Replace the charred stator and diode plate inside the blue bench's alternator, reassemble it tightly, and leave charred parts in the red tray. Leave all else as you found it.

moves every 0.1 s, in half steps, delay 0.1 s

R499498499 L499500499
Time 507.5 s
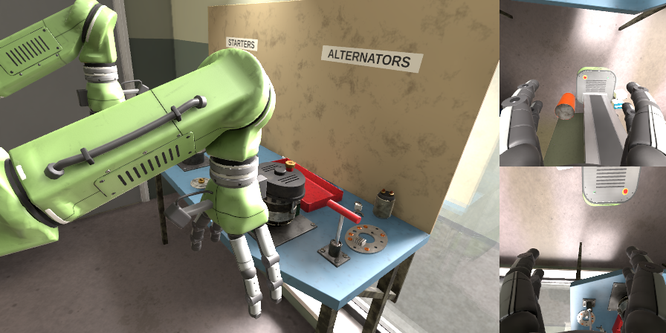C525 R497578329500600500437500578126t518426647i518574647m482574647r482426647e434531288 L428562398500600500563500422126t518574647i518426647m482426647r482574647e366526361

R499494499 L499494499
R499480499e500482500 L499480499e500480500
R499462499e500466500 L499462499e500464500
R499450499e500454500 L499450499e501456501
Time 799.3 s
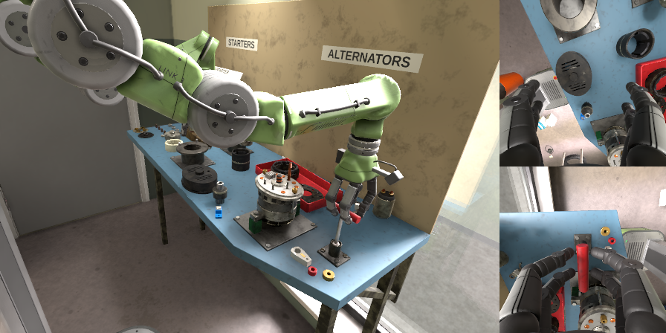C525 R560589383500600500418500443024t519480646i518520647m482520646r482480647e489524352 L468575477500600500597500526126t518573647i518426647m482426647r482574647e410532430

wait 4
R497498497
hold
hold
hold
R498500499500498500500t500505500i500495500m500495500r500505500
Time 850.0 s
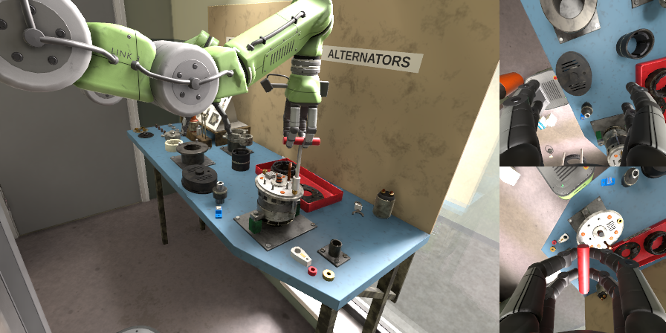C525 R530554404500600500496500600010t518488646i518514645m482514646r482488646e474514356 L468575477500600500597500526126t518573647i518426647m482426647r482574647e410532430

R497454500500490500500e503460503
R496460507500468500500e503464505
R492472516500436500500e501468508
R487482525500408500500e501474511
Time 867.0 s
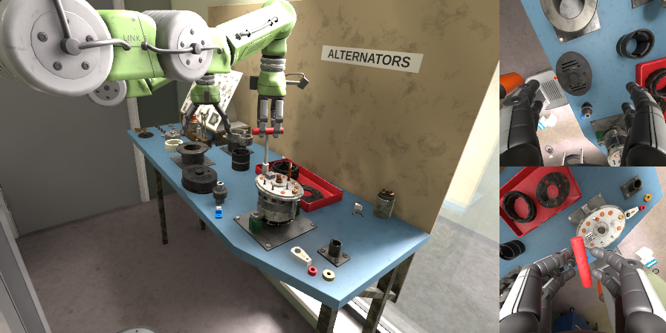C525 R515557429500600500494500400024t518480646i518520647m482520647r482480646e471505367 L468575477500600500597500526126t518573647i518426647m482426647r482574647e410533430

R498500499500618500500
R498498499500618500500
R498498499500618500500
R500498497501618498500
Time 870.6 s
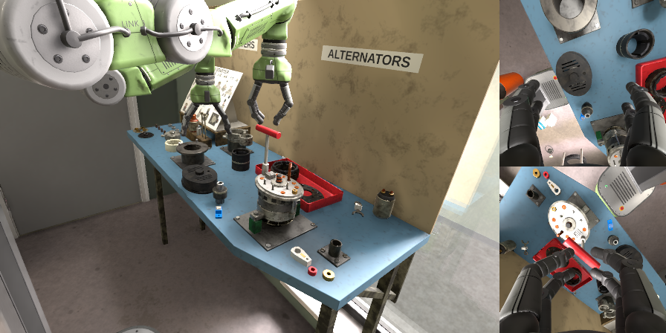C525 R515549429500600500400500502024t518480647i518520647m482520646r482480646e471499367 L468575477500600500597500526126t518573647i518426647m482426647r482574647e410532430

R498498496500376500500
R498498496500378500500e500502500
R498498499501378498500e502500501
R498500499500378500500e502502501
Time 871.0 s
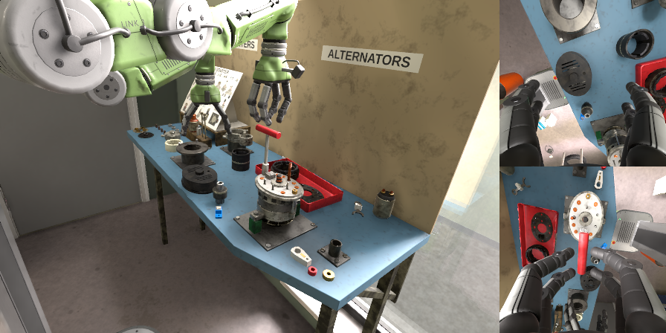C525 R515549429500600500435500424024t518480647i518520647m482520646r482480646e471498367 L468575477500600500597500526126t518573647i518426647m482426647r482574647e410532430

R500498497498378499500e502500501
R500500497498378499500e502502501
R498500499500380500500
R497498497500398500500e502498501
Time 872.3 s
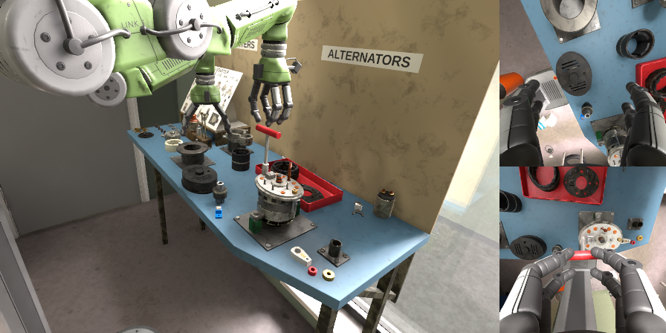C525 R515551429500600500561499420024t518480647i518520647m482520646r482480646e471498367 L468575477500600500597500526126t518573647i518426647m482426647r482574647e410533430

R500534497503522500500
R498522499501558498500
R497508497500592500500
R498498499502610501500
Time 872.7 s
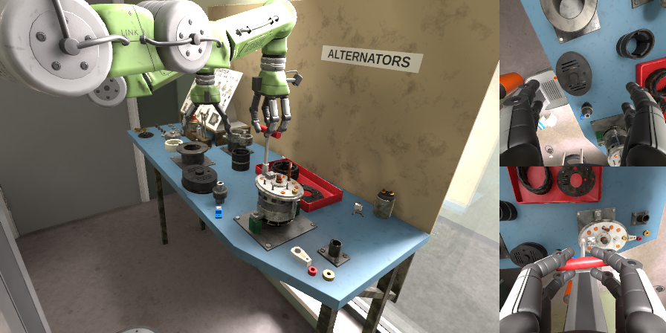C525 R516557429500600500544500410024t518480647i518520647m482520646r482480646e471503367 L468575477500600500597500526126t518573647i518426647m482426647r482574647e410533430

R500498497502616501500
R500500497500616500500
R498500499500616500500
R498498499500616500500
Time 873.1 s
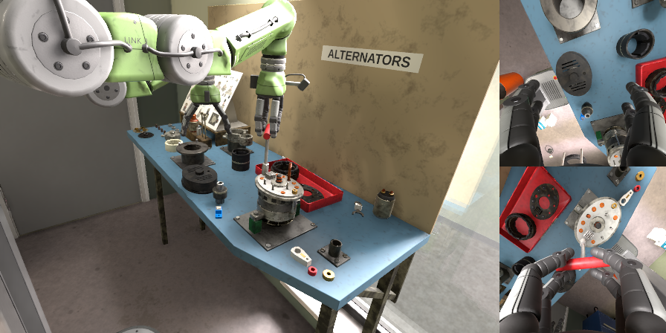C525 R516557429500600501466500406024t518480647i518520647m482520646r482480646e471507367 L468575477500600500597500526126t518573647i518426647m482426647r482574647e410533430

R498498499500616500500
R498498499500616500500
R498500499500616500500
R498500496502616501500i500500499
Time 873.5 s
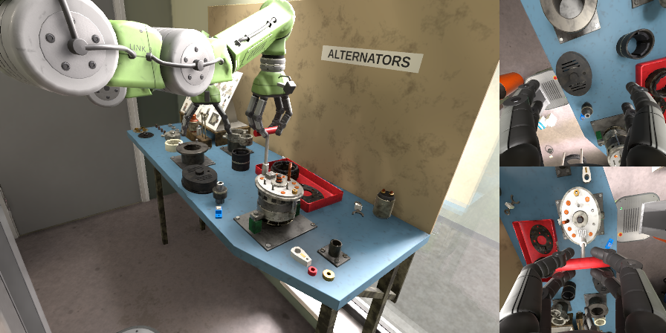C525 R516557429500600500408501462024t518480647i518520647m482520646r482480646e471511368 L468575477500600500597500526126t518573647i518426647m482426647r482574647e410533430

R498498496502616501500
R500498497500616500500
R498498499500616500500
R498498499502616501500
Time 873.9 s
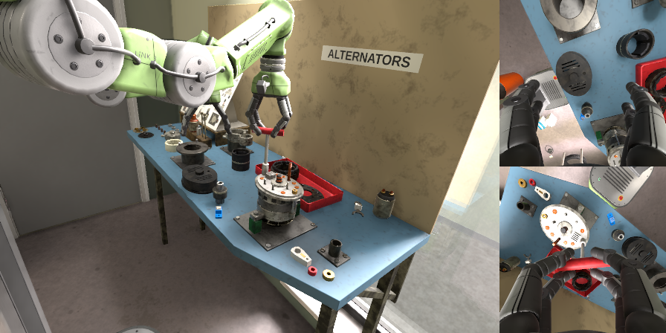C525 R516557429501600500410500543024t518480647i518520646m482520646r482480646e472516368 L468575477500600500597500526126t518573647i518426647m482426647r482574647e410533430

R498500499502614501500e503506503
R498498499502614501500i500500501
R497498497499616502500e505500504
R500498497500616500500e505500504
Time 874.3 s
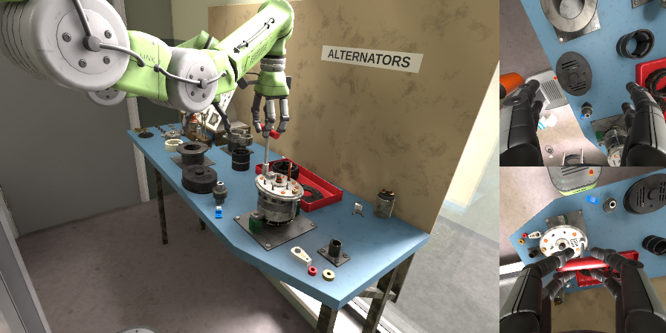C525 R515557429500600501471500596024t518480647i518520646m482520646r482480646e472518369 L468575477500600500597500526126t518573647i518426647m482426647r482574647e410532430

R500498497500616500500e502498501
R498500499502616501500e500500500
R498498499502612501500i500501500
R500498497500592500500e503502503
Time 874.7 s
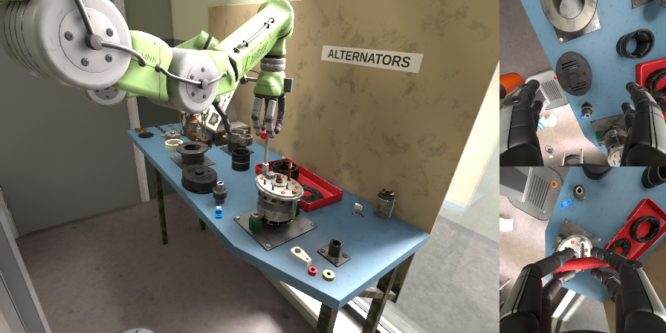C525 R515557429500600500551500586023t518480647i518520647m482520646r482480646e473518369 L468575477500600500597500526126t518573647i518426647m482426647r482574647e410532430

R500498497500564500500
R497488497500522500500
R497476497501484498500e498474499
R497462497501464498500e498454499
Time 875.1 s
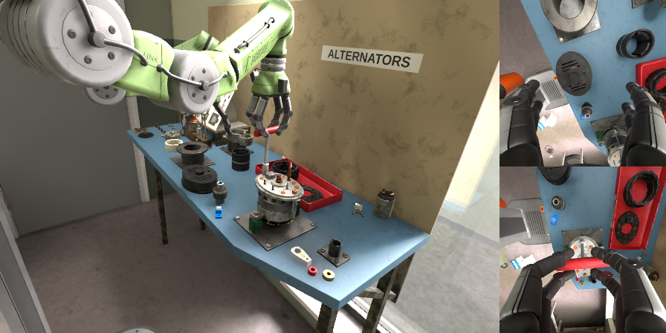C525 R515557429500600500584500554024t518480647i518520647m482520646r482480646e473518370 L468575477500600500597500526126t518573647i518426647m482426647r482574647e410532430

R498456496500456500500e501446498
R500468497500428500500e500456500
R500486497500398500500
R500498497500382500500
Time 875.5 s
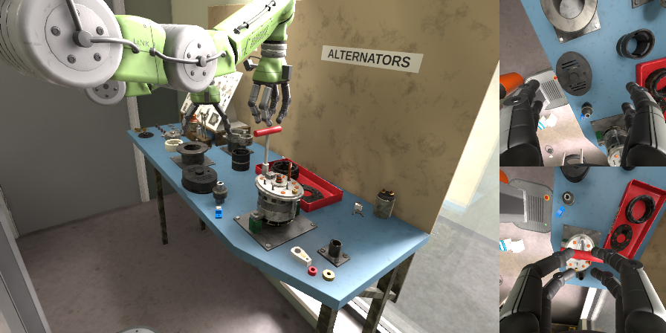C525 R515549429500600501560499580024t518480647i518520647m482520646r482480646e472509369 L468575477500600500597500526126t518573647i518426647m482426647r482574647e410532430

R500500497498382499500
R498498499498380499500
R498498499500380500500
R498498499500380500500e498474496
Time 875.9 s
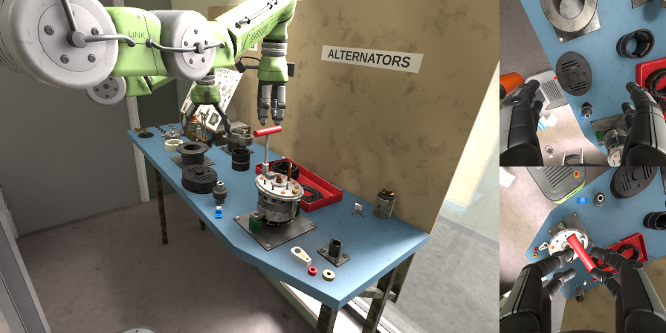C525 R516549429500600500480500598024t518480647i518520647m482520646r482480646e472504368 L468575477500600500597500526126t518573647i518426647m482426647r482574647e410532430

R497498497500380500500
R497498497500380500500
R500500497501380498500
R500500497501380498500e500494500
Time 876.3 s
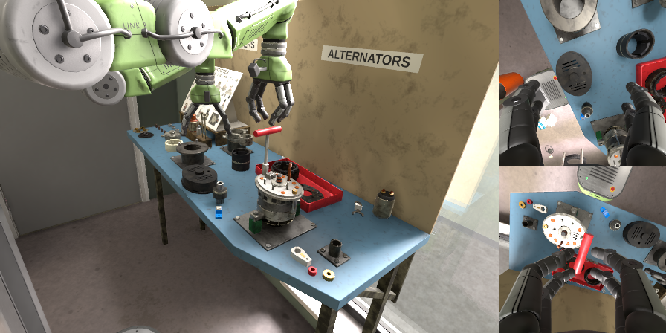C525 R515549429500600500412500548024t518480647i518520647m482520646r482480646e471500367 L468575477500600500597500526126t518573647i518426647m482426647r482574647e410532430

R498498499500380500500
R500498497498380499500e503500503
R500498497498380499500
R497498497500380500500e502500501
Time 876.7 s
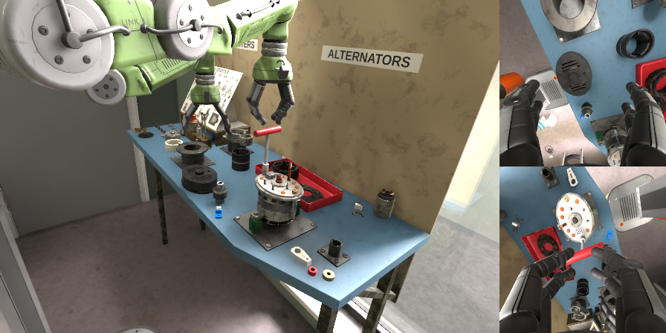C525 R516549429500600500406500465024t518480647i518520647m482520646r482480646e471498367 L468575477500600500597500526126t518573647i518426647m482426647r482574647e410532430

R498496499501380498500e502500501
R500500497501380498500e502504501
R500500497500380500500e502500501
R498500496500380500500e503500503
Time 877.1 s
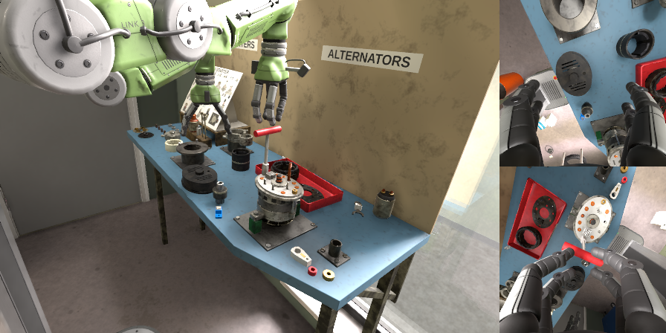C525 R516549429500600500466500406024t518480647i518520647m482520646r482480646e471498367 L468575477500600500597500526126t518573647i518426647m482426647r482574647e410533430

R497498497500382500500e502500501
R498498499500398500500
R498498499500422500500e502500501
R500498497501456498500
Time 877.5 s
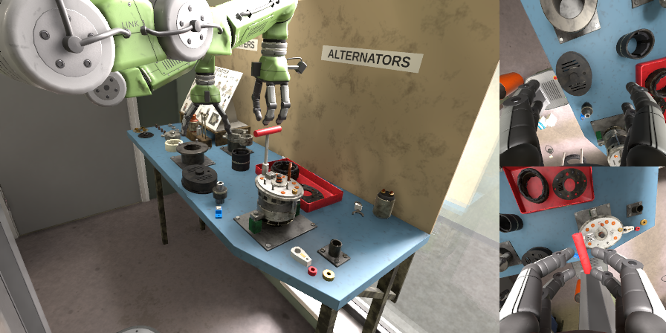C525 R515549429500600500545500411024t518480647i518520647m482520646r482480646e471498367 L468575477500600500597500526126t518573647i518426647m482426647r482574647e410533430

hold
hold
hold
R497516497500502500500
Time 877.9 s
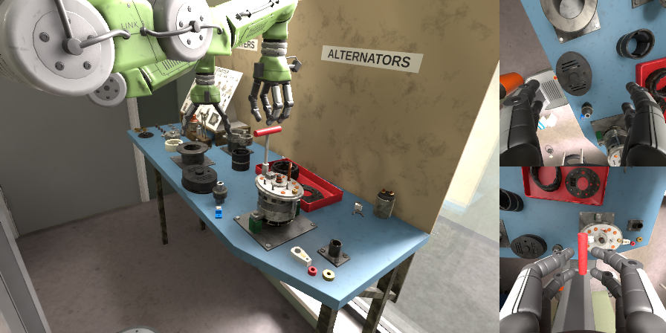C525 R516549429500600501562500421024t518480647i518520647m482520646r482480646e471498367 L468575477500600500597500526126t518573647i518426647m482426647r482574647e410533430

R497532497499504502500
R497542497499512502500
R500536497500526500500
R498524496500558500500
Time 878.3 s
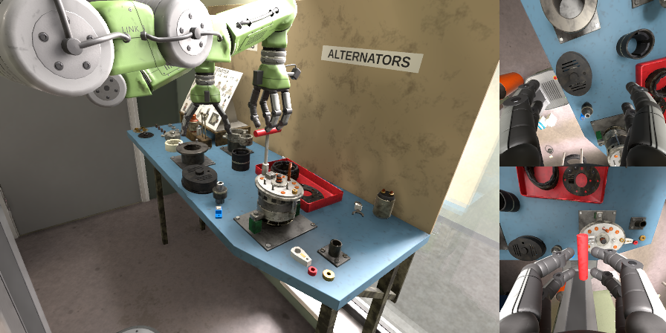C525 R515554429500600500558500419024t518480647i518520647m482520646r482480646e471501367 L468575477500600500597500526126t518573647i518426647m482426647r482574647e410533430

R497508497500592500500
R498500499501610498500
R498498499501616498500
R498498499500618500500
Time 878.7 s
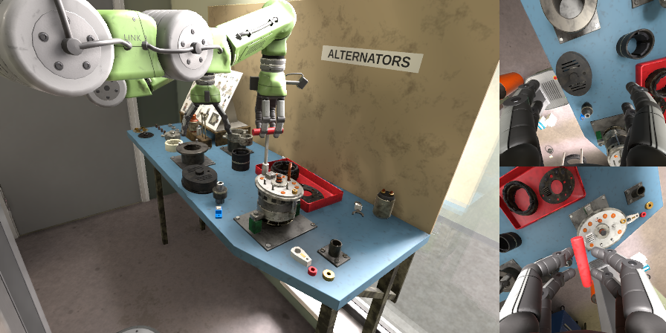C525 R515558429500600500505500400024t518480647i518520647m482520646r482480646e471506367 L468575477500600500597500526126t518573647i518426647m482426647r482574647e410533430

R500498497500618500500
R500498497500618500500
R498498499500618500500
R498498499500618500500
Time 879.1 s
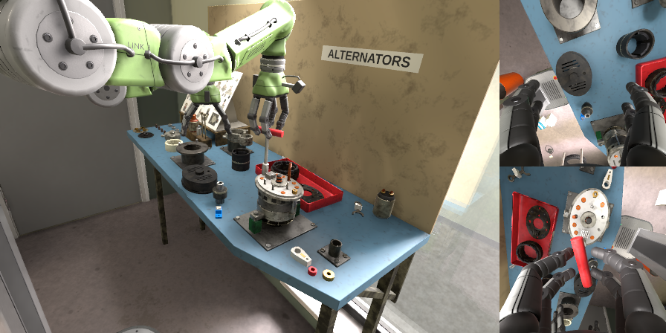C525 R515558429500600500429500430024t518480647i518520647m482520646r482480646e471510367 L468575477500600500597500526126t518573647i518426647m482426647r482574647e410533430

R497500497500618500500
R500498497500618500500
R500498497500618500500
R500498497500618500500t500499500
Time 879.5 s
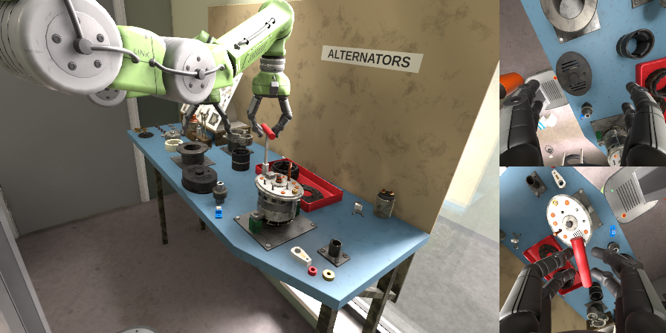C525 R515558429500600500400500507025t518480647i518520647m482520646r482480646e472515368 L468575477500600500597500526126t518573647i518426647m482426647r482574647e410533430

R498500499502618501500
R497500497502618501500e505508504
R497498497500618500500t500501500
R498498496500616500500t500501500e505500504
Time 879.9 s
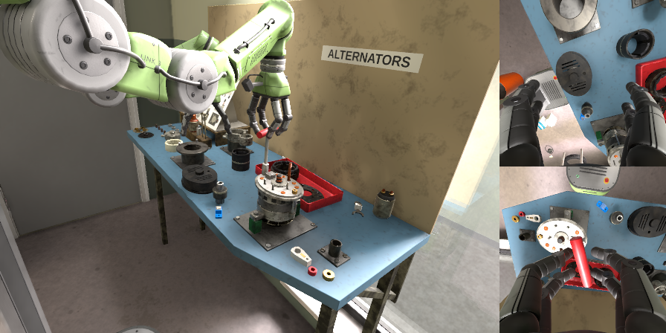C525 R515558429500600500440500580026t518479647i518520647m482520646r482480646e472518369 L468575477500600500597500526126t518573647i518426647m482426647r482574647e410533430

R500500497500616500500e503496503
R500498497500618500500e503496503
R498498499500618500500e503502503
R498498499500618500500e503502503
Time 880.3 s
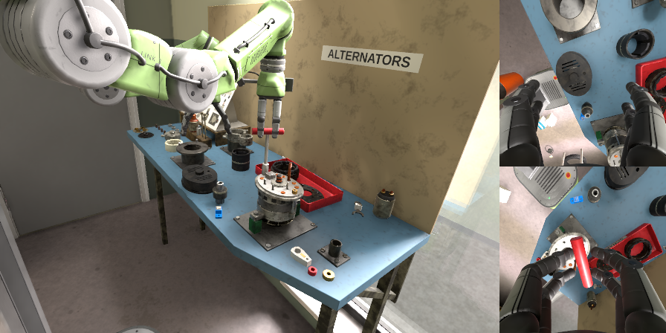C525 R515558429500600500519500598025t518480647i518520647m482520646r482480646e472518369 L468575477500600500597500526126t518573647i518426647m482426647r482574647e410532430

R498498499500614500500
R500498497500594500500m500500501
R498498496501564498500
R498494496501512498500e500492497
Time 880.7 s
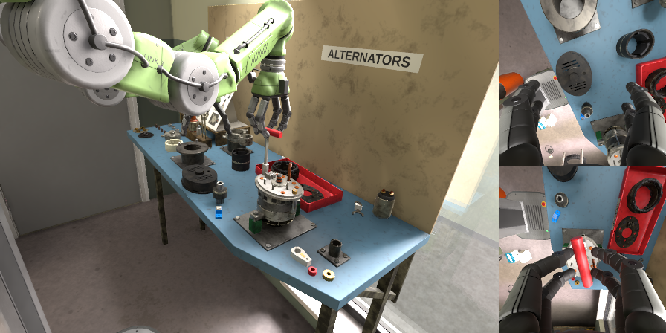C525 R515558429500600499583501556025t518480647i518520647m482520647r482480646e473519370 L468575477500600500597500526126t518573647i518426647m482426647r482574647e410532430

R498486499500470500500m500499500
R498464499500462500500e500454500
R497450497500466500500m500500499e501440498
R498458496500440500500e500444497
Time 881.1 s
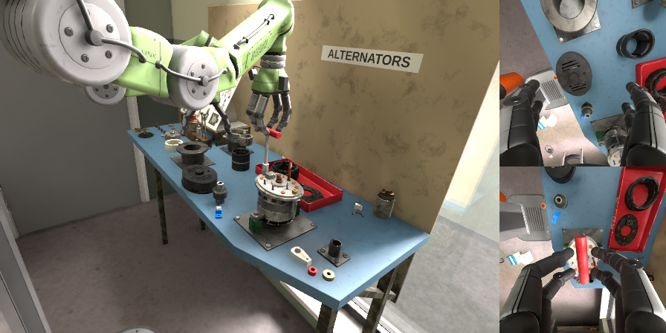C525 R515554429500600500580500561025t518480647i518520647m482520647r482480646e473515369 L468575477500600500597500526126t518573647i518426647m482426647r482574647e410532430

R500484497500404500500e500464497
R500498497500382500500e500474497
R498500499500378500500
R498498499500378500500
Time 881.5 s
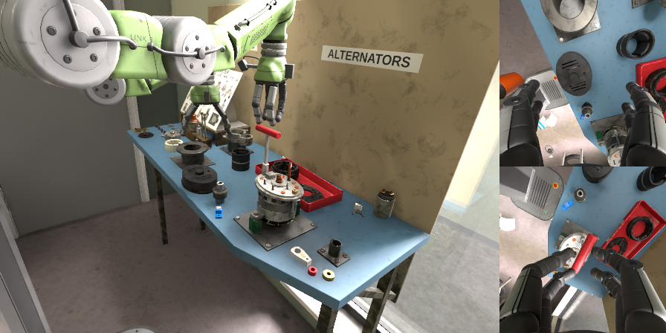C525 R515549429500600500531500595025t518480647i518520647m482520646r482480646e472506368 L468575477500600500597500526126t518573647i518426647m482426647r482574647e410532430

R498498499500378500500
R498498496500378500500
R498498496500378500500
R498498499500378500500
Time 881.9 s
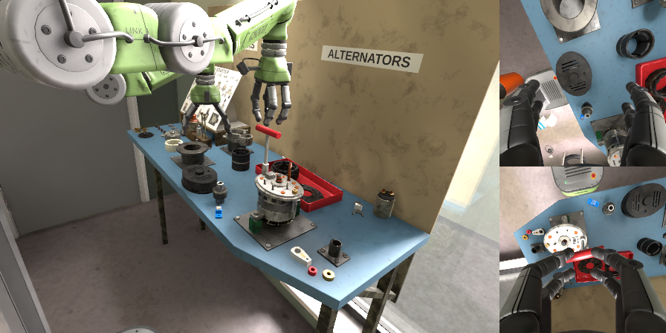C525 R515549429500600500447500585025t518480647i518520647m482520646r482480646e471502367 L468575477500600500597500526126t518573647i518426647m482426647r482574647e410532430

R498498499500378500500
R498498499500378500500
R500500497500378500500e500494500
R500500497500378500500
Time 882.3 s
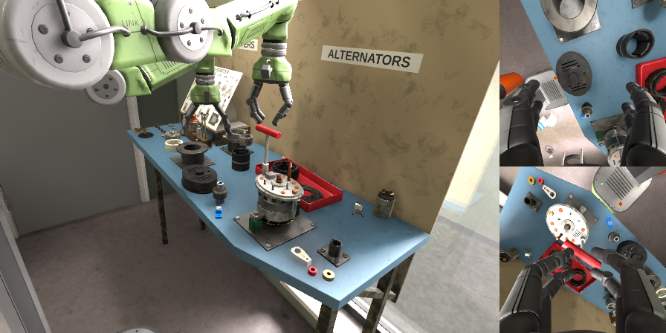C525 R515549429500600500401500513025t518480647i518520647m482520646r482480646e471498367 L468575477500600500597500526126t518573647i518426647m482426647r482574647e410532430

R500498497501378498500e502504501
R498496499501378498500
R497500497500376500500e502502501
R498498499500376500500e503502503
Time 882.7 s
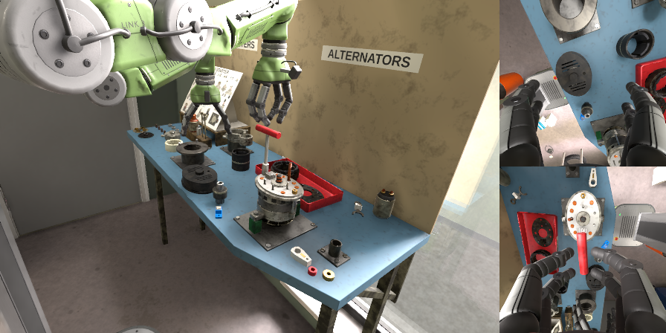C525 R515549429500600500427500432025t518480647i518520647m482520646r482480646e471498367 L468575477500600500597500526126t518573647i518426647m482426647r482574647e410533430

R500498497500378500500
R500498497500378500500e502500501 Le502498501
R498498496500382500500e502504501
R497500497500398500500
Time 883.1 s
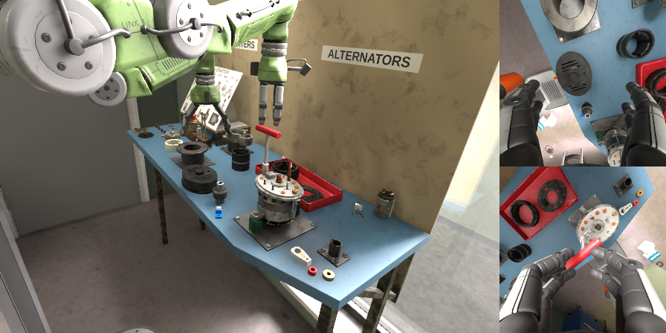C525 R515549429500600500506500400025t518480647i518520647m482520646r482480646e471498367 L468575477500600500597500526126t518573647i518426647m482426647r482574647e410533430

R498498499500420500500e502498501 Le502498501
R498498499500454500500
hold
hold
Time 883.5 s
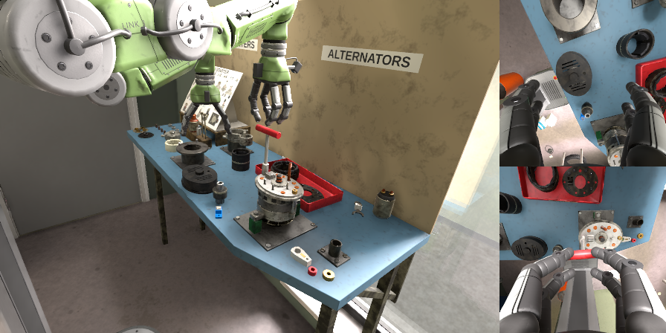C525 R515549429500600499559500420025t518480647i518520647m482520646r482480646e471498367 L468575477500600500597500526126t518573647i518426647m482426647r482574647e410532430

hold
R500514497500498500500
R500530497
R500538497503504500500
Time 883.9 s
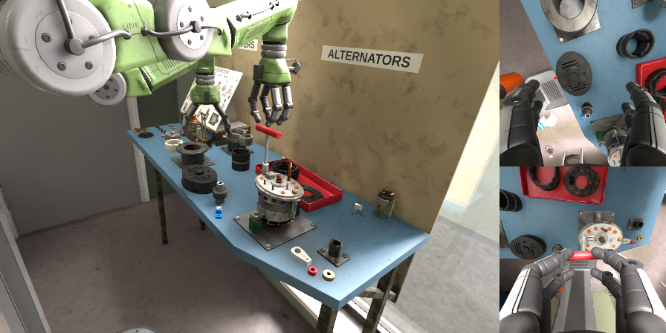C525 R515551429500600499561500421025t518480647i518520647m482520646r482480646e471498367 L468575477500600500597500526126t518573647i518426647m482426647r482574647e410532430

R500534497503516500500
R498522496500548500500
R497508497500582500500
R498500499500602500500
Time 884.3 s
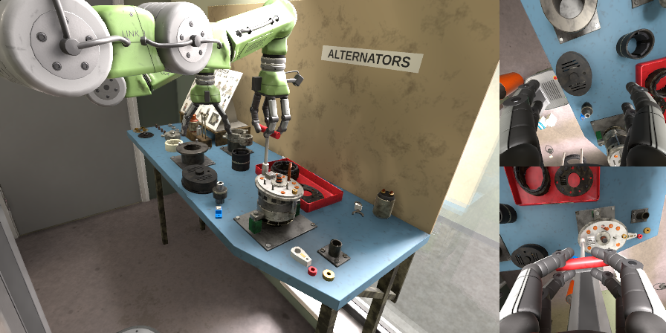C525 R515557429500600500541500409025t518480647i518520647m482520646r482480646e471503367 L468575477500600500597500526126t518573647i518426647m482426647r482574647e410533430

R500500497500608500500i500499500
R500500497500610500500
R498500499500610500500
R498498499500610500500
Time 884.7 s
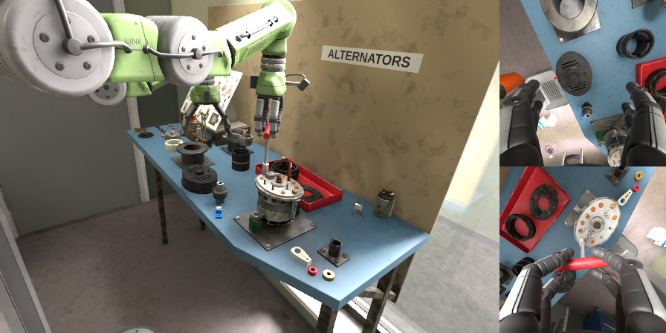C525 R516557429500600500466500406024t518480647i518520647m482520646r482480646e471507367 L468575477500600500597500526126t518573647i518426647m482426647r482574647e410533430

R498498499500610500500
R500498497500610500500
R500500497500610500500i500500499
R498500499500610500500e502510501
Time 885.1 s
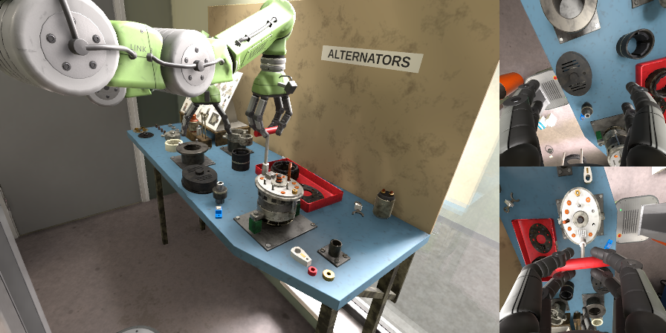C525 R516557429500600500409500459024t518480647i518520647m482520646r482480646e471511368 L468575477500600500597500526126t518573647i518426647m482426647r482574647e410533430

R498498499502604501500
R498498496500584500500
R500498497500558500500r500500501
R498490499500518500500
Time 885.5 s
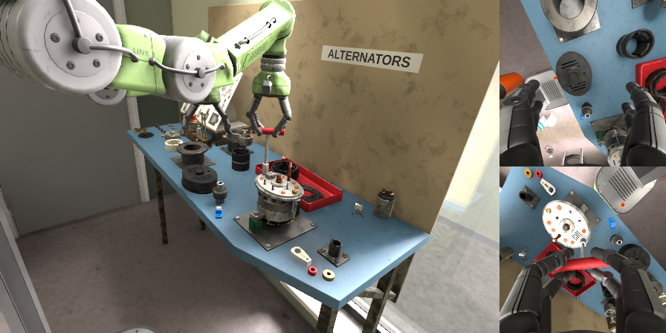C525 R515557429500600500403500524024t518480647i518520646m482520646r482480646e472514368 L468575477500600500597500526126t518573647i518426647m482426647r482574647e410532430

R498478499500484500500
R497462497500470500500
R498454496500464500500i500500501
R498466496500436500500r500500499
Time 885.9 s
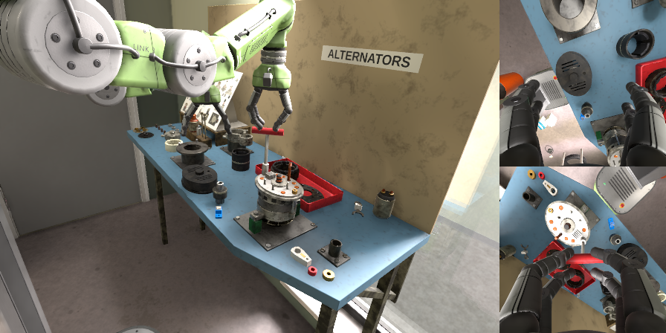C525 R515552429500600500401500516024t518480647i518520646m482520646r482480647e472511368 L468575477500600500597500526126t518573647i518426647m482426647r482574647e410532430

R500486497500406500500
R498498499500388500500
R498498499500386500500
R498498499500386500500
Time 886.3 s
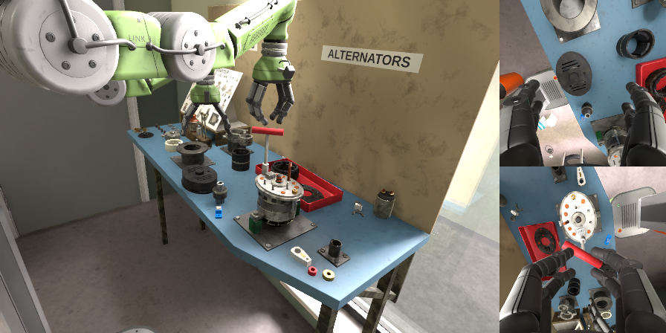C525 R515549429500600500413500450024t518480647i518520647m482520646r482480646e472506368 L468575477500600500597500526126t518573647i518426647m482426647r482574647e410532430

R500498497501388498500
R498498496501406498500
R497500497500428500500
R498498499500460500500
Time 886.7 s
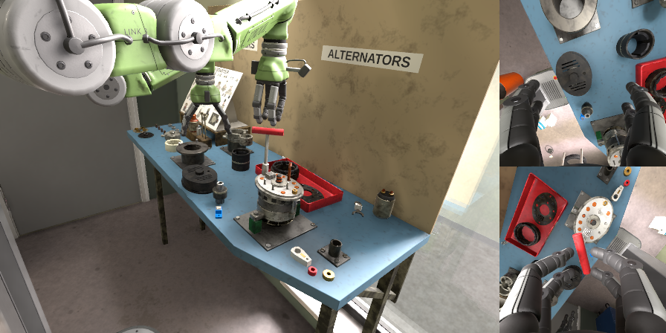C525 R515549429500600500468500405024t518480647i518520647m482520646r482480646e471502367 L468575477500600500597500526126t518573647i518426647m482426647r482574647e410532430

hold
hold
R500500497500500500500
hold
hold
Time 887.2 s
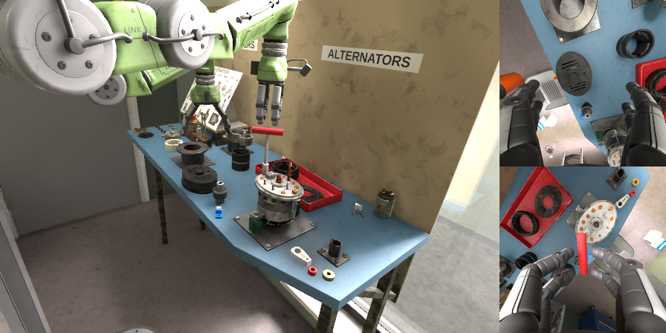C525 R516549429500600500480500402024t518480647i518520647m482520646r482480646e471501367 L468575477500600500597500526126t518573647i518426647m482426647r482574647e410532430

R497514497501498498500
R497530497
R497540497500506500500
R498534499500520500500
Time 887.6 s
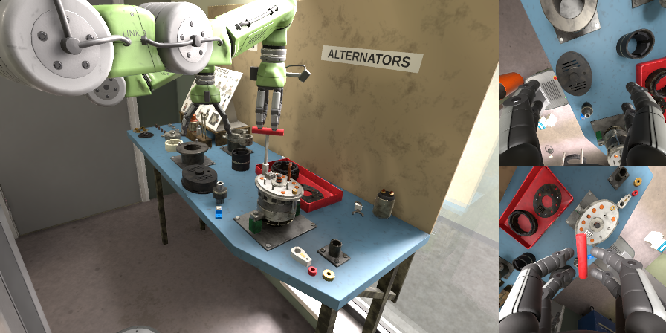C525 R515553429500600500480500402024t518480647i518520647m482520646r482480646e471503367 L468575477500600500597500526126t518573647i518426647m482426647r482574647e410532430

R498522499500554500500
R500506497500584500500
R500500497500584500500
R500498497500566500500
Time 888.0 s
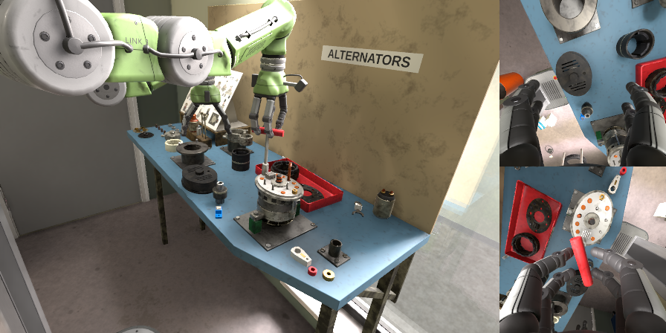C525 R515557429500600500441500419025t518480647i518520647m482521646r482480646e471507367 L468575477500600500597500526126t518573647i518426647m482426647r482574647e410532430

R498498499500536500500m500499500
hold
Rm500498500
R500500497501500498500
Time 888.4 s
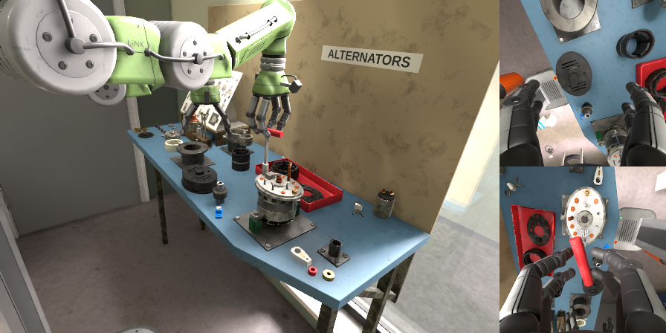C525 R515557429500600500425500434025t518479647i518520647m482521647r482480646e471509367 L468575477500600500597500526126t518573647i518426647m482426647r482574647e410532430

Rt500501499
Rm500497500
R497498497500504500500
R498498499500524500500t500502500
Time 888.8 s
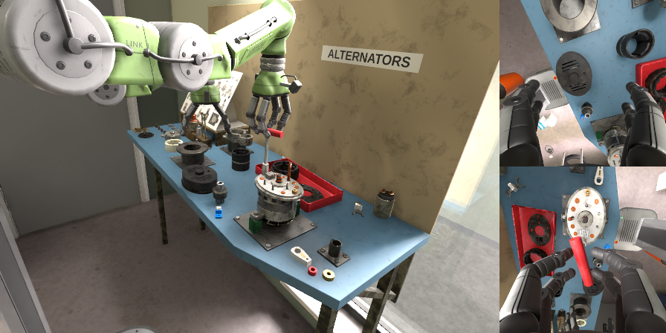C525 R515557429500600501425501434025t518479646i518520647m482521647r482480646e471509367 L468575477500600500597500526126t518573647i518426647m482426647r482574647e410532430

R500500497500544500500
R500500497500556500500
R500498497500556500500t501502500m500497499
R498498499500536500500
